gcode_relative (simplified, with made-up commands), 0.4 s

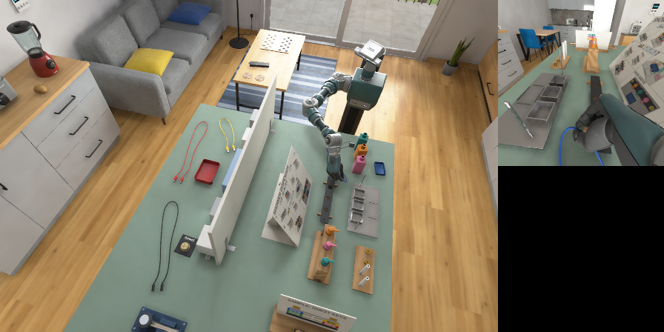R 749 56 909, 5 54 -84, 100 -8 1, 0, tips 15 36 124, 16 54 126, 6 44 75, -10 40 66, -22 39 60. Base. Camera 1817 -14 2289, -54 -26 -80, -42 91 -1

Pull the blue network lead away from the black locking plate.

G91 G1 X-44.0 Y-24.5 Z58.8
M100 (thumb) -0.1 5.8 -0.8
M100 (index) 0.8 -3.9 -1.4
